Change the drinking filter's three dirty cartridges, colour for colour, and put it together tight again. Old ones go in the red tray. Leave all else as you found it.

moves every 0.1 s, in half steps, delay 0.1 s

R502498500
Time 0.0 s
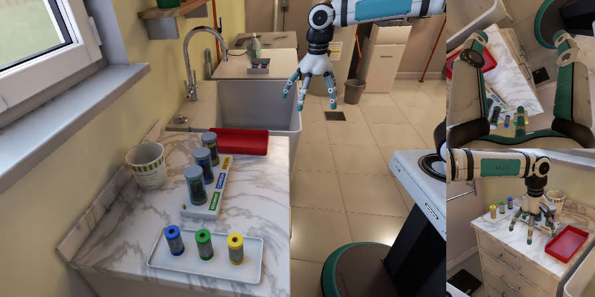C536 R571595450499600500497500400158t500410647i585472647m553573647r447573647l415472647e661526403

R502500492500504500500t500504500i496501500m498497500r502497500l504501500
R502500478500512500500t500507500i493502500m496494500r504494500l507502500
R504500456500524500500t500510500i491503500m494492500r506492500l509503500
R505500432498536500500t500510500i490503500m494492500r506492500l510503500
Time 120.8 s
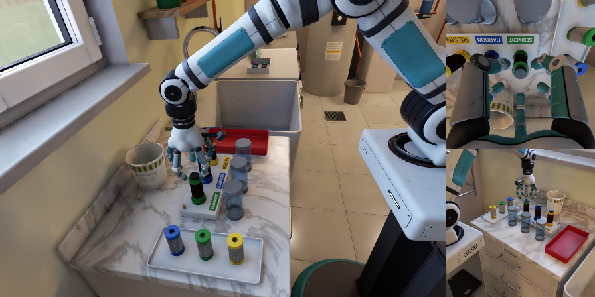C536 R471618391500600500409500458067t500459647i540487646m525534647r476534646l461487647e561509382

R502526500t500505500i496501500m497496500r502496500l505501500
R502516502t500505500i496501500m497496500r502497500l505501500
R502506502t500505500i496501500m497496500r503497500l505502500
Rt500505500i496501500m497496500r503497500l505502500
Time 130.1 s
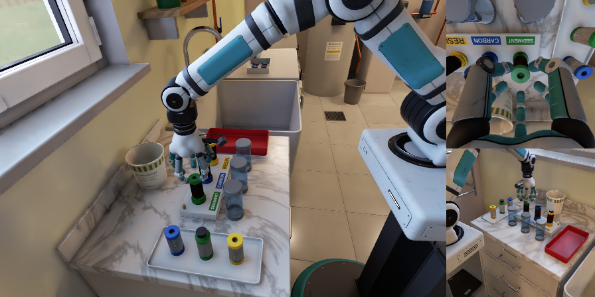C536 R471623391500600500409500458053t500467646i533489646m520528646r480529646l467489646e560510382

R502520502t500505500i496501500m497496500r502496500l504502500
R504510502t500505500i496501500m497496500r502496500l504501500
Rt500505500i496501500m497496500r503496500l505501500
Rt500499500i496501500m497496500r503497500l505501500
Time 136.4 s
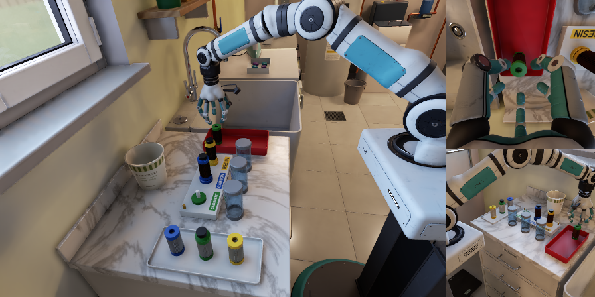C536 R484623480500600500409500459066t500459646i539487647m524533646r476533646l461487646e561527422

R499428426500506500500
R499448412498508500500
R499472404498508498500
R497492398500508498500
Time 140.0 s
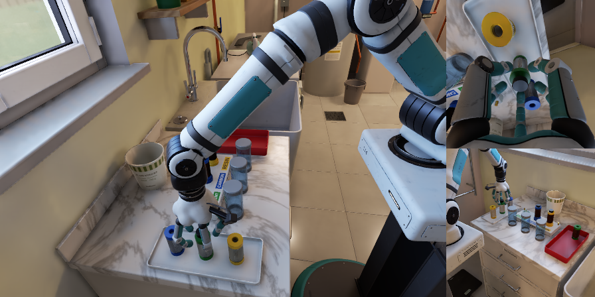C536 R478636346500600500400500493055t500465646i532490647m521529646r479529646l466489646e559512364

Rt500504501i495502500m498497501r502497501l504501501
Ri495501500m498497501r502497501l504501501
Rt500504500i495501500m497496500r502496500l504502500
Rt500505500i495501500m497495500r503495500l506502500
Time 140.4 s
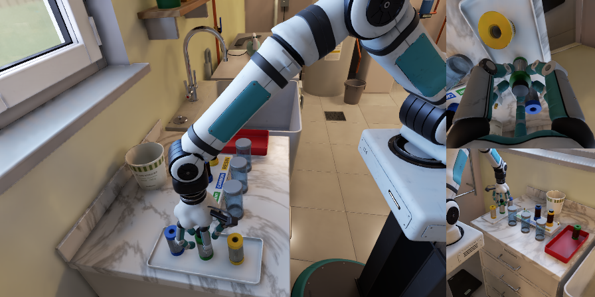C536 R478638346500600500400500493047t500469647i527491647m519526647r481526647l471490647e558513363

Rt500505500i495502500m497495500r503495500l506502500
Rt500505500i499500500m497496500r503496500l501500500
Rt500503500m496495500r504495500
Rt500502499i496501498m498498499r502498499l504501498
Rt500514493i479507489m489485490r512484490l522507489
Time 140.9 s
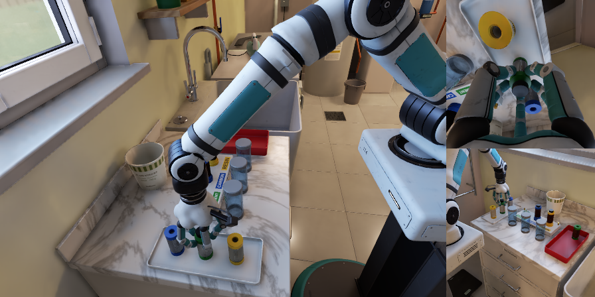C536 R478638346500600500400500493036t500474647i525492647m515521648r484521648l473491647e558513363

Rt500526484i465512476m480472476r521472476l536512476
Rt500533478i457514465m475465466r526464465l543514465
Rt500531479l542514466
Ri459514466r524465467l541514467
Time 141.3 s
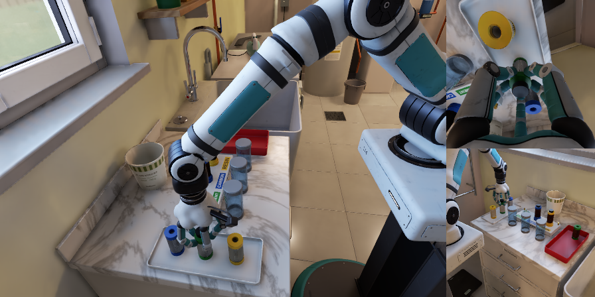C536 R478638346500600500400500493032t500477646i522492646m514519646r486521646l476492646e558513363

hold
R502490502r524464467
R502476502
R502454506
R502432510
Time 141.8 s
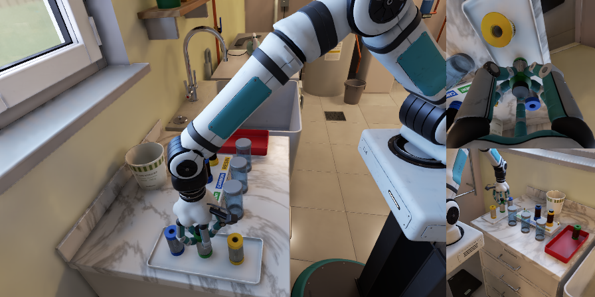C536 R478633347500600500400500493032t500477646i522492646m514520646r486521646l476492646e560511364

R498422524500496500500
R494426546502490500500
R491444568500484500500
R489466584500480500500
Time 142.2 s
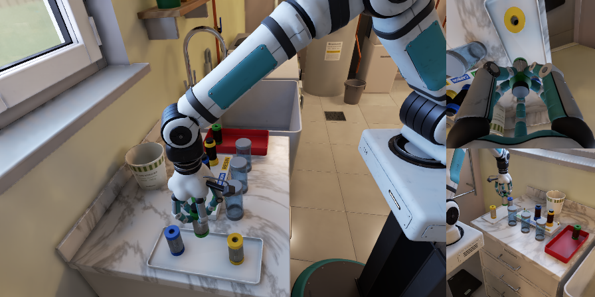C536 R477619353500600500401500488032t500477646i522492646m514520646r486521646l476492646e565506367

R487482594500478500500i460515466r523464466
R485492600500478500500
R485496602500476500500
R485496600502476500500
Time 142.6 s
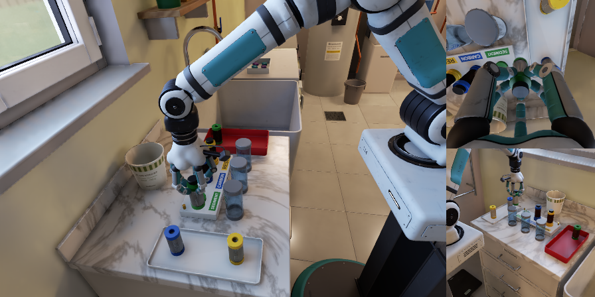C536 R473616374500600499404500472032t500477646i522493646m514520646r485521646l476492646e565506375

R489498584502482500500
R492498560500488500500
R496496534500492500500
R500496514
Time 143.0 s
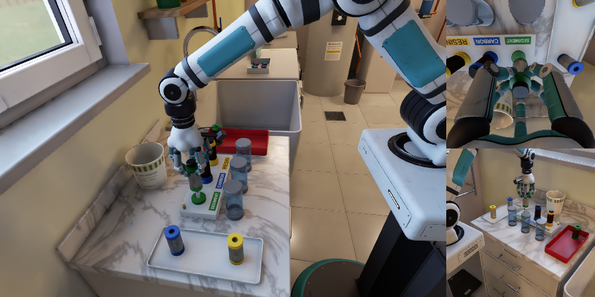C536 R471616391500600499409500460032t500477646i522493646m514520646r485520646l476492646e562508382

hold
Rm477464467r523463466l541515468
hold
hold
hold
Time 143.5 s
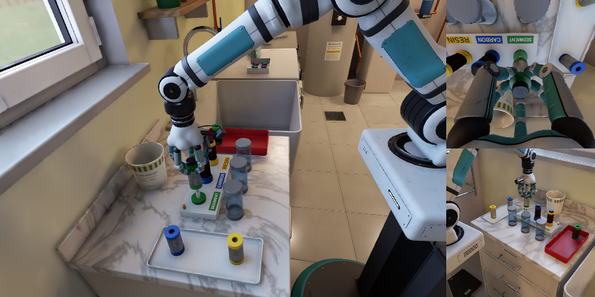C536 R471616391500600500409500459032t500477646i522493646m514520646r485520646l476492646e562508382

R502500502
hold
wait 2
R504514500500500502500
R504528500
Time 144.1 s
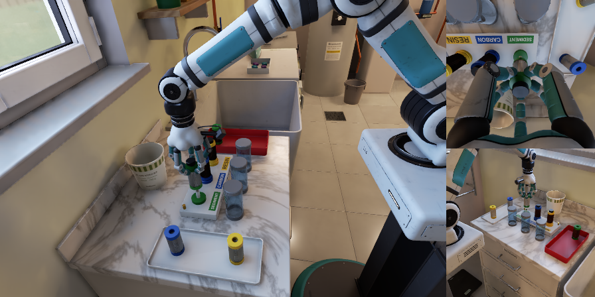C536 R471616391500600500409500459032t500477646i522493646m514520646r485520646l476492646e562508382

R504530502
R502524502i460516466m477464466l540516468
R502522502
R502522502
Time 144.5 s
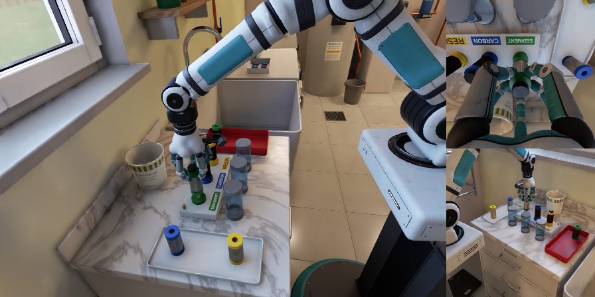C536 R471622391500600500409500459032t500477646i522493646m514520646r485520646l476492646e560510382

R502528502
R502532502
R502534502
R504534502
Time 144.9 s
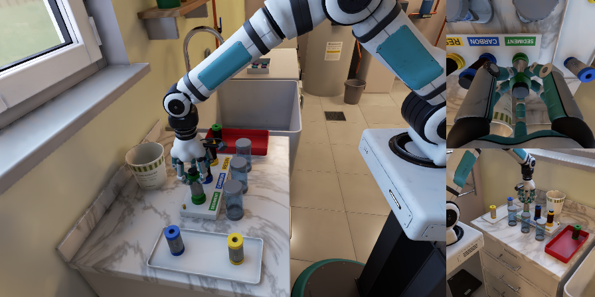C536 R470626391499600500409499459032t500477645i522493646m514520646r485521646l476492646e558512383

R504534502
R504534502i459513467m476466467r525465467l542513467
R502534502
R502534502
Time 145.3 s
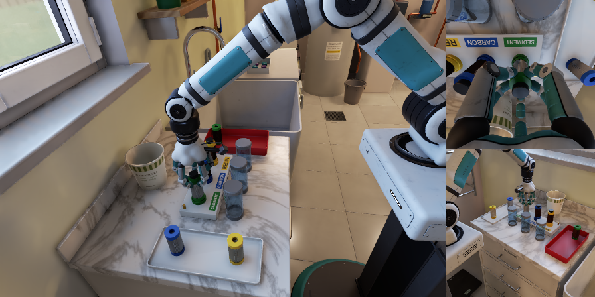C536 R471629391499600500409499459032t500477645i522493646m514520646r485520646l476492646e557513383

hold
hold
R502518502t500516492i477508487m486480487r514480487l524508487
R502506502t500501500i499500500m500499500r500499500l501500500
R502504502t500499500i500500501m500500501r500500501l500500501
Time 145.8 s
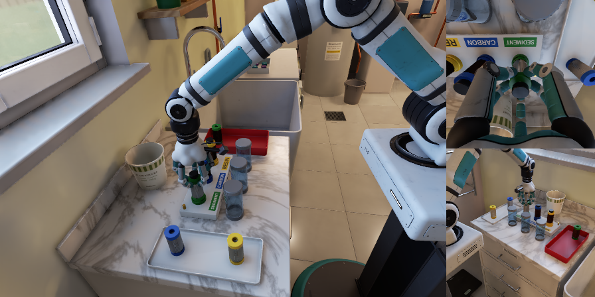C536 R471629391499600500409499459033t500476646i522492646m514520646r485521646l476492646e557513383

R502504502i500500499m500500499r500501500l500500499
Rt500500499i499500499m500500499l500500499
Rt500500499i500500499m500500499r500500499l500500499
R502496502t500496500i503499500m502503500r497503500l496499500
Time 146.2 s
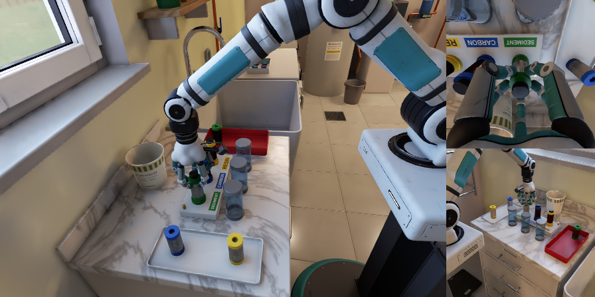C536 R471629391500600500409500459037t500474646i524491646m515521646r485522647l474491646e557513383

R502492502t500494500i506499499m503505500r496504499l495499500
R504482502t500494501i507499500r497503500
R504474502t500498500i504500500l498500500
R504470502t500500501m501501501
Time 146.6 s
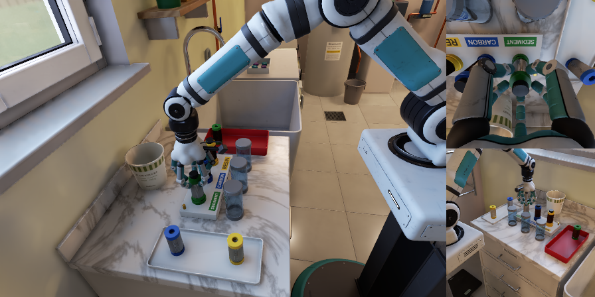C536 R471627391500600500409500459046t500468646i529490646m518525646r482525646l470490646e558512383

R502472502
R502482502
hold
hold
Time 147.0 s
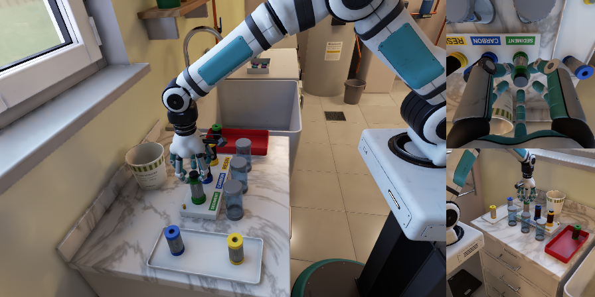C536 R471622391499600500409499459048t500468647i531490646m519526647r481526646l470490646e560510382

R502500500t500502500m499498500r501499501
R502500500t500506500i496501501m497495500r503496501l504502501
Rt500509500i493502501m495493500r505493500l507503501
Rt500511500i490503500m494491500r506491499l510503500
Rt500511500i489503500m493490500r507491500l511503500
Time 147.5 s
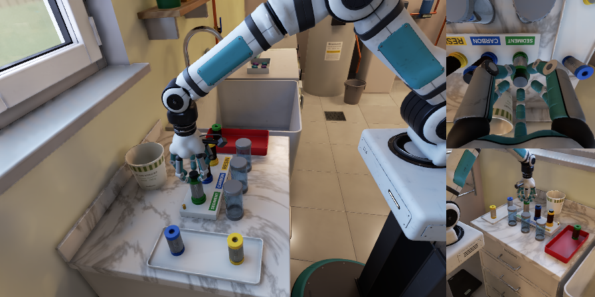C536 R471622391500600500409500459036t500475647i527491647m515521647r484522647l474492647e560510382

Rt500506500i489503500m497495500r503495500l506502500
R502496502t500501499i495502499m496495499r500500499l506502499
R502494502t500504498i498501499m497497498r503496498l503501498
R502492502t500510495i491503494m492489493r508489493l511504494
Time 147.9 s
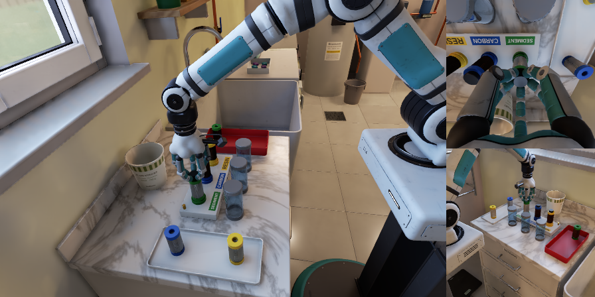C536 R471622391500600500409500459026t500480648i518494648m512517648r487518648l480493648e560510382

Rt500516492i483506490m488483488r513482489l519506489
R504504502t500519490i478507486m484478484r516478485l524508485
R504514502
R502518502m484479484
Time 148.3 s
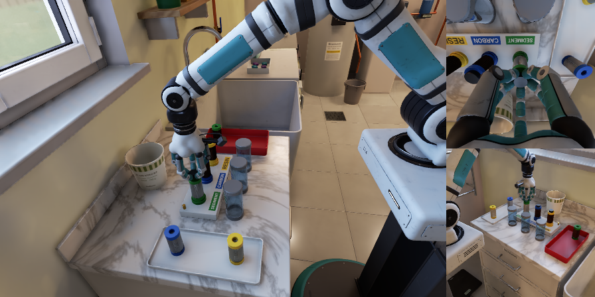C536 R471622391500600500409500459022t500482647i517494646m512515647r488517647l482494646e560510382

R502516502
hold
hold
R502506502t500509495i489504494m491489493r508489493l512504494
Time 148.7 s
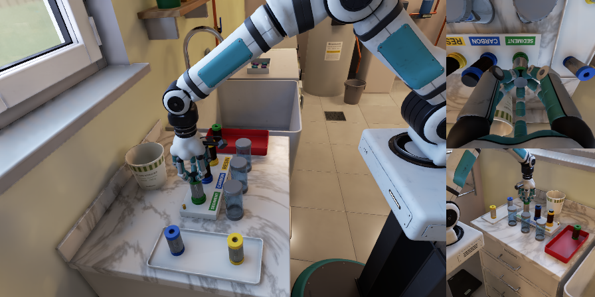C536 R471624391499600500409499459022t500482647i517494646m512515647r488516647l482494646e559511383

R502502502t500499500i499500500m500499500r500499500l501500500
Ri501500500m500501500r500501500l499500500
Rm500501500r500501500
R504502502t500500499i500500499m500501499r500501499l499500499
R504500502i501500500m501501500r499501500
